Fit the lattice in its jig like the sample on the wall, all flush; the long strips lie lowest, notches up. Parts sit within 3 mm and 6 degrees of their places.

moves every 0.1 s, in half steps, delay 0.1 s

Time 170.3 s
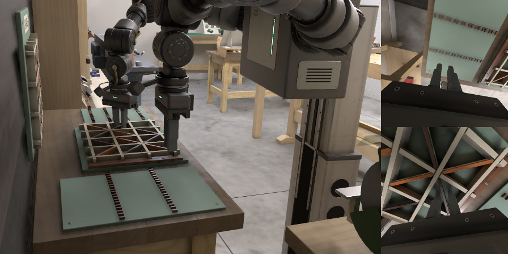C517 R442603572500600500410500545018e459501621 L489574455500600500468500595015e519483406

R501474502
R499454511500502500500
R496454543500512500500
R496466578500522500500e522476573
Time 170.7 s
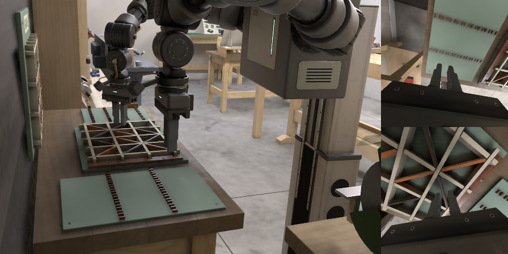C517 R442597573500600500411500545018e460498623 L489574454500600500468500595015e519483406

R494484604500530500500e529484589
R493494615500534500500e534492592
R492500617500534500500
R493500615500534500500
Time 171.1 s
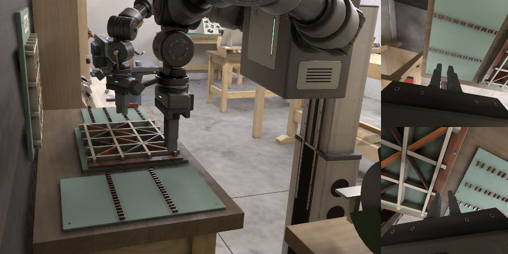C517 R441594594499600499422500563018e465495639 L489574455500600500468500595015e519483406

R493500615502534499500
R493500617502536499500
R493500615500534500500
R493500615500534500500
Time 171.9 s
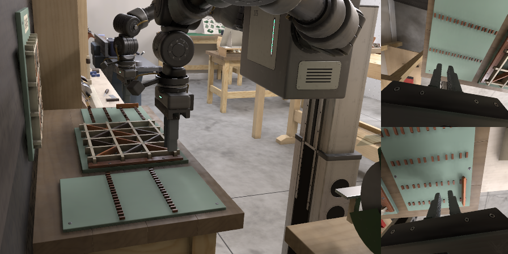C517 R438594639500600500459500591018e483497667 L489574454500600500468500595015e519483406

R498518561500516500500e519524521
R499522538
R499516517
hold
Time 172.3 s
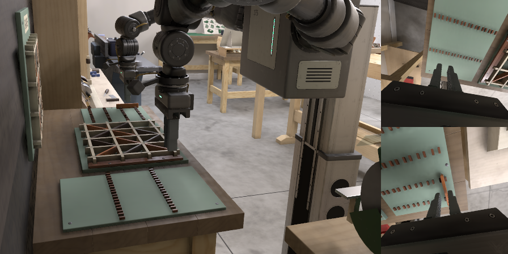C517 R437598650500600500468501595018e487501672 L489574455500600500468500595015e519483406

hold
hold
hold
R498518501
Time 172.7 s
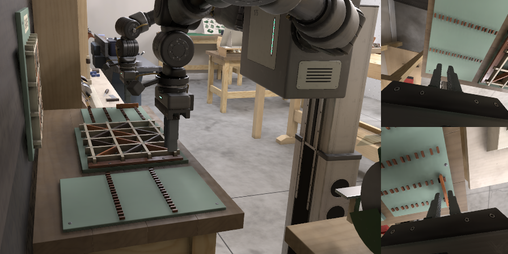C517 R437598651500600500468500595018e487502673 L489574454500600500468500595015e519483406

R498534501
R500532500
R499518498
hold
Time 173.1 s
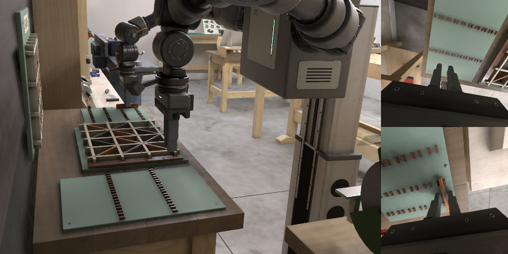C517 R437603651500600500468500595018e486504672 L489574454500600500468500595015e519483406

hold
hold
R500500500500500500482
hold
hold
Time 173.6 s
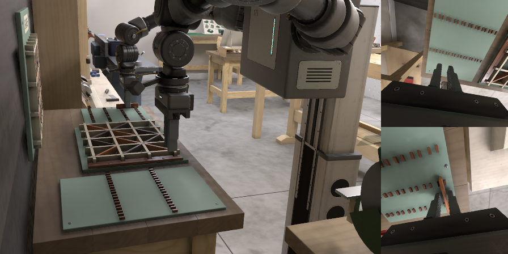C517 R437604650500600500468500595018e486504671 L489574454500600500468500595015e519483406

hold
hold
hold
R500486500
R500462500
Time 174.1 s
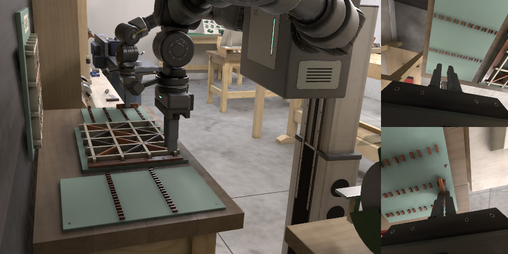C517 R437604651500600500468500595006e486505671 L489574454500600500468500595015e519483406

R505446482502496499500
R517448451501486498500
R526462421503476497500
R533482400503468497500
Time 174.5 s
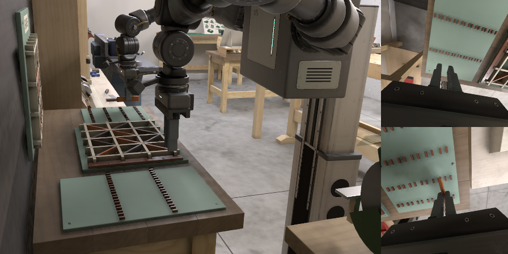C517 R439594645500600501463500593006e487501672 L489574455500600500468500595015e519483406

R535494393503466497500e462486457
R535500393501464496500e457486448
R534500392501464496500
R536500391501464496500
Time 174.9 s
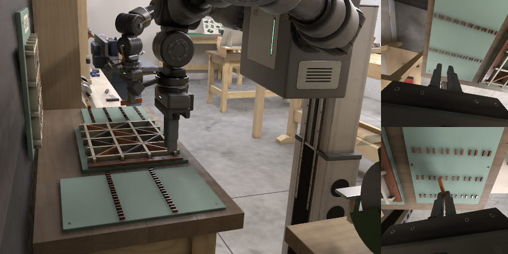C517 R445593624502600503442499581006e480497665 L489574454500600500468500595015e519483406

R536500391503466495500
R535500393503466495500
R535500393501464498500
R534500392501464498500e456492409
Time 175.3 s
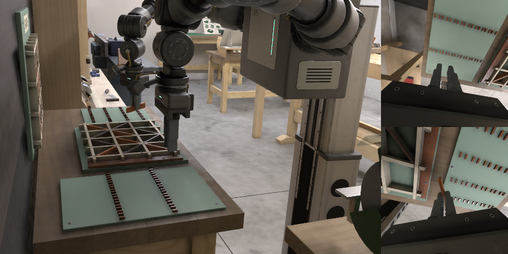C517 R452593602504600506424499565006e470497650 L489574454500600500468500595015e519483406

R534500398501468498500e460492403
R531502409501472498500
R523508430501480498500
R515516452
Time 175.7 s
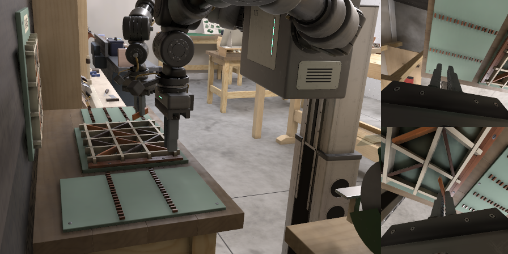C517 R458593583504600508412499547006e462496632 L489574454500600500468500595015e519483406

R508516472
hold
hold
hold
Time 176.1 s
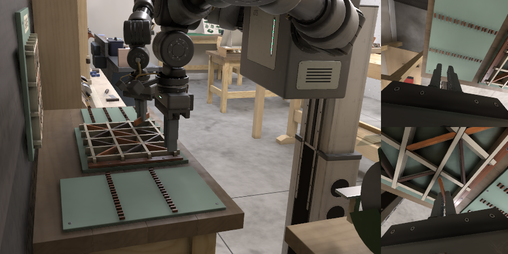C517 R460596578504600508411500545006e460498625 L489574454500600500468500595015e519483406

hold
R500506500500498500500
R499512498
R499516498
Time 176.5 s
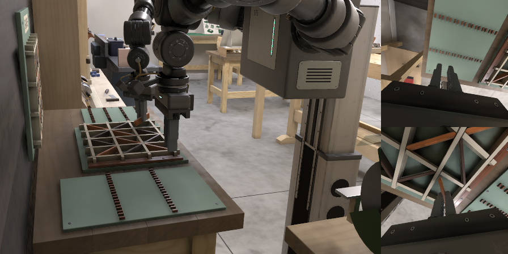C517 R460596578504600508410500544006e460498625 L489574454500600500468500595015e519483406

R499514496
R499516498494500502500
R500520500489500505500
R501522502487500506500
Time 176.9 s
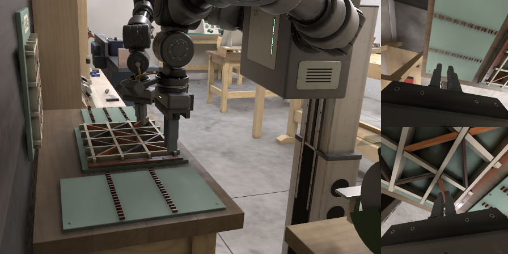C517 R460600577503600506410500544006e460500625 L489574454500600500468500595015e519483406

R501520502489500505500
R501512502
R500504500496502501500
hold
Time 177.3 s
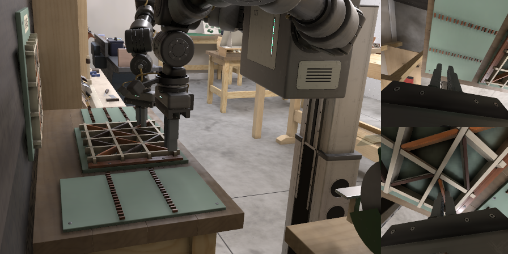C517 R460603578500600500410500544006e461504630 L489574455500600500468500595015e519483406

hold
hold
R500502500500500500512
hold
hold
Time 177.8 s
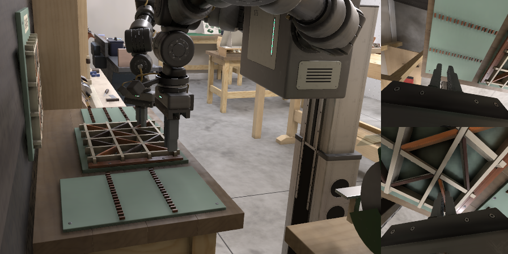C517 R460603578500600500411500545006e461504631 L489574454500600500468500595015e519483406

hold
hold
hold
R502488499
R502466499
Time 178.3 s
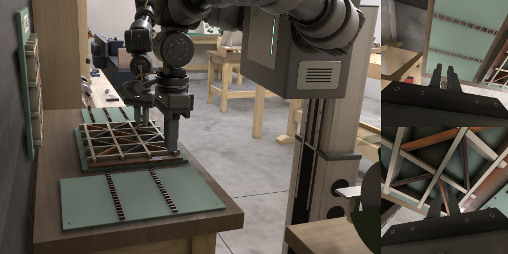C517 R460603578500600500411500545018e461504630 L489574454500600500468500595015e519483406

R496442507500500500540
R487426521500498500540e514442527
R472426540500500500540e522442546
R460436560500500500540e529450556
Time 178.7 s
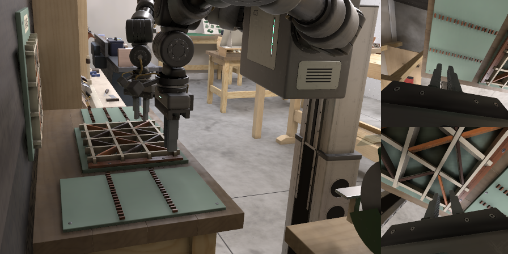C517 R459593579500600500410500544032e463497633 L489574454500600500468500595015e519483406

R450452576500500500540e534466563
R444466586500500500540e534482563
R444476584500500500535
R447482581
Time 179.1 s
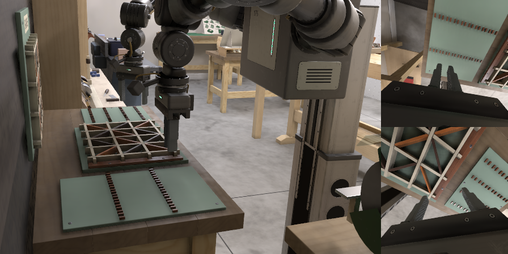C517 R450583593500600500410500544089e469490645 L489574454500600500468500595015e519483406

R454486568
R464488555
R476492537
hold
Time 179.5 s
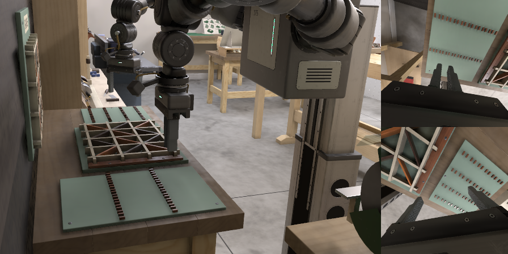C517 R440580607500600499410500544110e473489653 L489574455500600500468500595015e519483406

hold
hold
hold
hold
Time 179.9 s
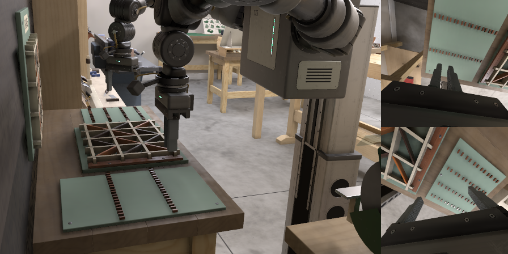C517 R439579609500600500410500544110e474489654 L489574454500600500468500595015e519483406

hold
hold
hold
hold
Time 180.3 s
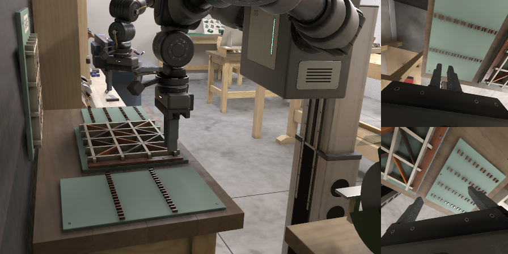C517 R439579609500600500410500544110e474489654 L489574454500600500468500595015e519483406

hold
hold
hold
hold
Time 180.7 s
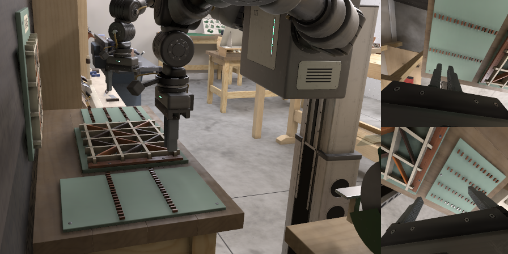C517 R439579609500600500410500544110e474489654 L489574454500600500468500595015e519483406

done
